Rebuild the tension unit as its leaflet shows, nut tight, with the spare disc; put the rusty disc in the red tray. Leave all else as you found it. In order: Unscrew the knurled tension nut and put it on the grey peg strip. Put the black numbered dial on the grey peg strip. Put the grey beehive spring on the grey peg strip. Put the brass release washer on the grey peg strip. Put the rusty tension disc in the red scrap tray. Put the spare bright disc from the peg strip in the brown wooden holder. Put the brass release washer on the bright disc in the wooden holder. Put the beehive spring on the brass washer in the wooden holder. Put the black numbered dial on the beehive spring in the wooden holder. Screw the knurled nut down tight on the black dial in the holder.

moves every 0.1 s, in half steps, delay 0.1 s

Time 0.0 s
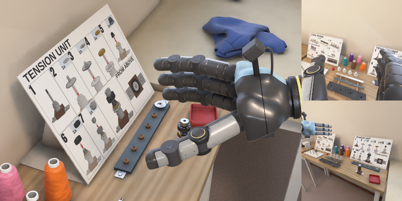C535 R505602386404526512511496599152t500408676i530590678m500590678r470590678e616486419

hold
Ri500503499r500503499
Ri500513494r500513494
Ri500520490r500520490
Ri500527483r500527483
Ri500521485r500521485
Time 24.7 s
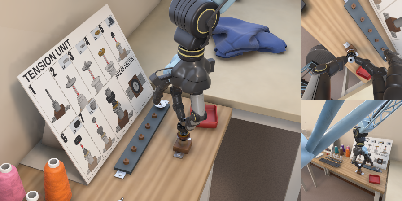C535 R522671473500600500466500594020t500476676i530600674m500519677r470601674e607537519

R500500500499596502500t500499500
R500500500499596502500
R500500500500594500500e486460455
R499498497500594500500
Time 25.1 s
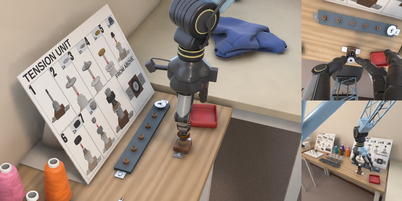C535 R522672473500600500533500594022t500475676i530600674m500521677r470601674e604530512

R499498497500596500500
R500500500500598500500i500512493m500501500r500511493
R500500500500598500500i500515491m500502501r500516490
R500500500499600502500i500515490r500516489
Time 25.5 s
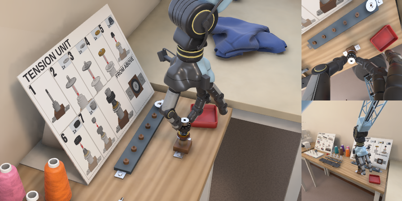C535 R522672473500600500586500552023t500475676i530606670m500521677r470606671e601522502

R500498500499602502500i500512492r500513490
R500498500500602500500t500499500i500509493m500501500r500509493
R500500500500602500500i500507494r500506495
R500500500500604500500
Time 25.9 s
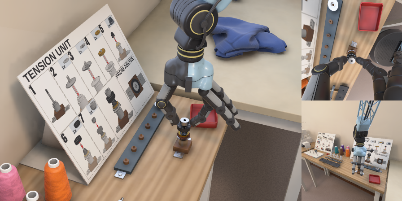C535 R522671473500600500600500491024t500475676i530620661m500523678r470622660e598516492

R500500500500604500500r500501499e479474444
R498498499500604500500
R500498500500602500500
R502500501500602500500
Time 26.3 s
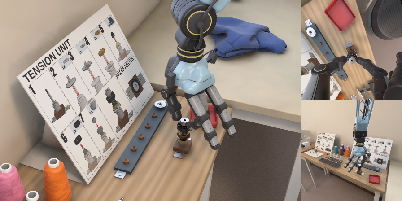C535 R522671473500600500567500426026t500474676i530624657m500523678r470624657e593511481

R501500503500604500500
R500500500500604500500t500502500m500498500
R500500500500604500500t500505500m500495500
R500498500500596500500t500505500
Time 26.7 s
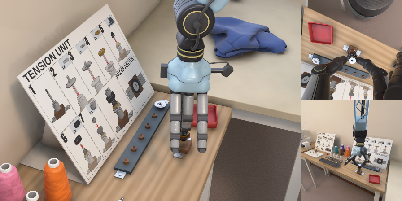C535 R522672473500600500490500401024t500475676i530624657m500522678r470624657e590508472

R500498500500562500500t500501499m500498499
Rt500502499i500497503m500495498r500496503
Rt500503498i500494505m500494497r500493506
Rt500504499i500492506m500493498r500492506
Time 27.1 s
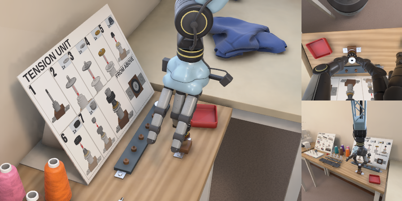C535 R522671473500600500454500411019t500478675i530623658m500520678r470622659e588507466

R500500500500492500500i500492506m500493498r500492506
R500500500500458500500i500492506r500492506
R500500500500422500500i500493505r500492505
R502500501500400500500t500504499i500492505r500492505e515510541
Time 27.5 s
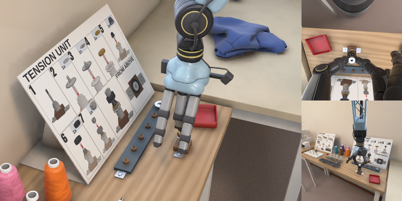C535 R522671473500600500472500404017t500479675i530613666m500519678r470612667e588507467

R502498501500396500500i500492505r500492505
R500498500500394500500i500493504m500493498r500493504
R499500502501396498500i500494504r500494503
R500500500501396498500
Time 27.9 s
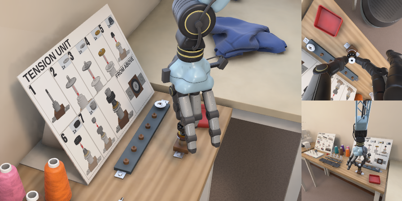C535 R522671473500600500544500410017t500479675i530604671m500519678r470603672e592509476

R500500500500396500500
R502500501499396502500
R501500503500396500500
R502500501500396500500i500499501
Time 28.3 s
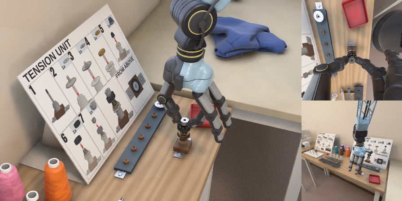C535 R522671473500600500593500464017t500479675i530601673m500519678r470600673e595513487

R499500502500398500500
R502500501500400500500
R500500500500400500500
R501500503500400500500e515530543
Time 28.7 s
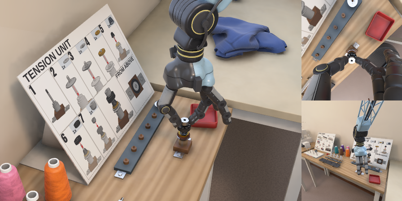C535 R522671473500600500593500536017t500479676i530601674m500519678r470600673e599519498

R501500503500402500500i500501499m500494498
R500500500500404500500
R500500500500404500500
R499500502500404500500i500499500
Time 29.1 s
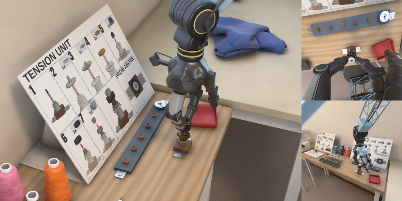C535 R522671473500600500556500583017t500478676i530601674m500518678r470600673e603525507

R502500501500406500500
R501500503500408500500
R501500503500408500500
R499500502501408498500
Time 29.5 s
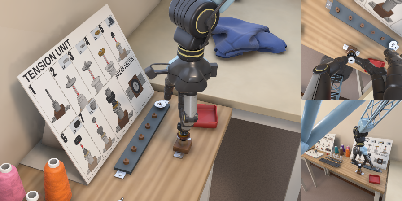C535 R522671473500600500483500599017t500478676i530600674m500518678r470600673e606533515

R500500500501410498500
R501500503502416501500t500504499m500496499
R501500503500468500500t500502499m500498499
R502500501500536500500t500500499m500501500
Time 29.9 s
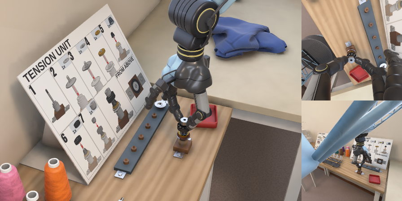C535 R522671473500600500430500571017t500478676i530600674m500518678r470600673e608540522

R500500500500580500500t500499500
R501500498500592500500m500501500
R499500497500594500500t500499500m500502500
R498500499500594500500t500498500m500503500
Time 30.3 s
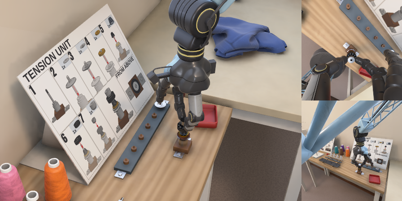C535 R522671473500600500468500595020t500476676i530600674m500519678r470600673e606536518

R499500497499594502500t500498500
R500500500499594502500
R500500500500594500500i500512493m500501500r500512493
R500498500500596500500i500516490m500501500r500518489
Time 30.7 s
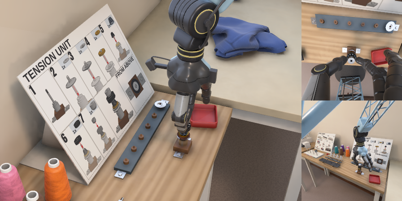C535 R522671473500600500542500591024t500474676i530600673m500522678r470601673e604529510

R500498500500598500500i500516490r500518488
R503500499500598500500i500512491r500512491
R501500498499598502500i500509493m500501500r500507494
R498500499499600502500i500506495r500505496
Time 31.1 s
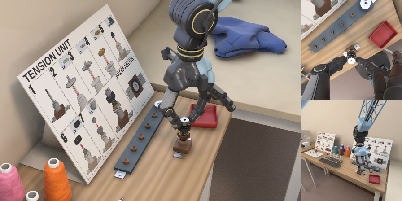C535 R522671473500600500591500542025t500474676i530619662m500523678r470621660e601522502

R499498502500602500500i500504497
R497498501500604500500i500502498e480470442
R500500500500604500500
R501500498500604500500
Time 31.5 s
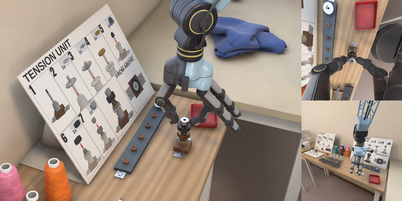C535 R522671473500600500596500471026t500474676i530624658m500523678r470625657e597515491

R500500500500602500500
R500498500500602500500
R500498500500604500500
R502500501500604500500
